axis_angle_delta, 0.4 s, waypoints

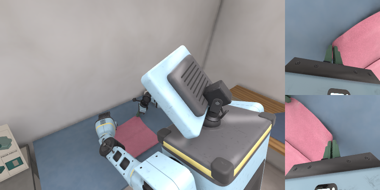R 661 -112 61, 25 27 -93, 82 -57 6, 3. L 668 127 17, 17 -25 -95, -71 -70 6, 6. Base. Camera -80 427 911, 64 -51 -57, -61 -79 2

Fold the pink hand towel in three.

right position: 0.0 0.0 0.0; gripper: 0.6
left position: -0.1 -0.1 -0.2; rotation: 0.87 0.44 0.23 0.1; gripper: 0.5
base: 0.0 0.0 0.0
